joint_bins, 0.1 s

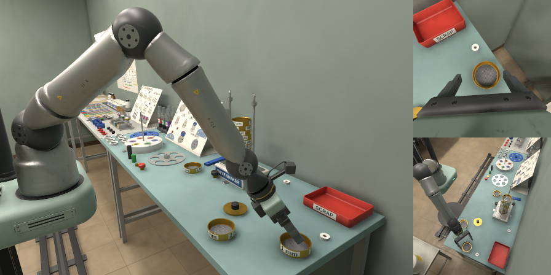R joints 51 50 12 102 -20 -5 2, 543 -404 67, 51 -26 -82, -45 -89 0, 97. Torso joints 579. Base. Camera 44 -810 500, 51 81 -29, 84 -54 -3

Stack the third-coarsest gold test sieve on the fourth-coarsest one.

128 128 128 128 128 128 128 225 128 128 128 128
